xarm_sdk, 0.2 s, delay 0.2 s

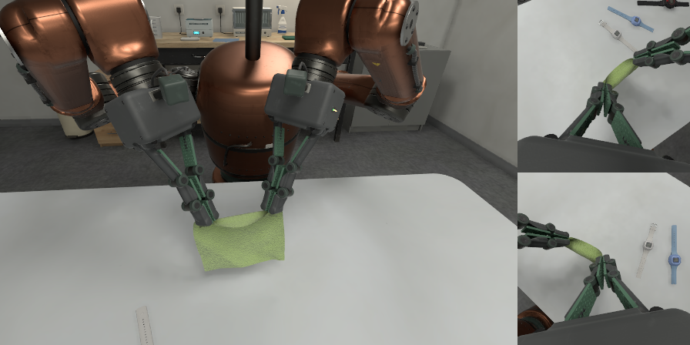R 826 -125 934, 25 33 -91, 80 -60 0, 2. L 807 -18 934, 31 -29 -91, -69 -72 0, 2. Camera 1139 -77 1201, -84 9 -54, 9 100 1
right.set_servo_cartesian([826.0, -124.8, 934.3, 179.9, -24.8, 53.1])
right.set_gripper_position(11)
left.set_servo_cartesian([807.1, -17.8, 933.6, -179.7, -25.1, -43.8])
left.set_gripper_position(12)

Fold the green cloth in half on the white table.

right.set_servo_cartesian([798.8, -130.2, 909.7, 179.8, -24.3, 53.2])
right.set_gripper_position(31)
left.set_servo_cartesian([779.6, -22.2, 908.6, -180.0, -24.6, -43.7])
left.set_gripper_position(33)
